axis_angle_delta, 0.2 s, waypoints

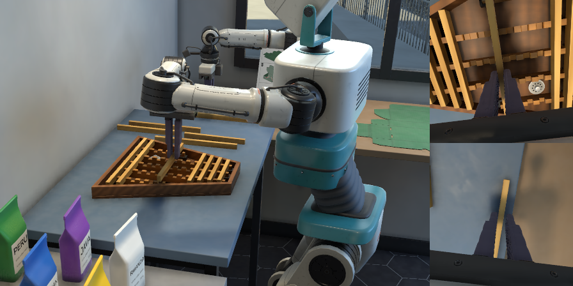R 527 -369 898, 0 0 -100, 18 -98 0, 16. L 435 97 911, 0 0 -100, 98 19 1, 10. Base. Camera -285 1523 1617, 35 -85 -39, -92 -39 2

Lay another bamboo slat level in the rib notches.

right position: 0.0 0.0 -1.9; rotation: 0.20 -0.69 0.69 0.1; gripper: 2.6
left position: 0.0 0.0 -0.8; gripper: 0.0
base: 0.0 0.0 0.0
